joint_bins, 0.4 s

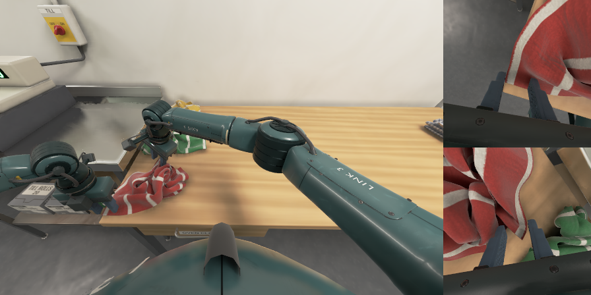R joints 81 -19 -87 50 -101 71 -78, 485 225 871, 12 30 -95, 53 79 31, 33. L joints 71 83 -86 129 -101 82 53, 318 339 840, -2 2 -100, 11 -99 -2, 35. Torso joints 345. Base. Head 0 43. Camera 112 0 1278, 73 0 -68, 0 -100 0

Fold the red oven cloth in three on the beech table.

128 127 128 129 128 128 130 32 127 127 128 127 127 127 128 80 128 128 128 128 128 128
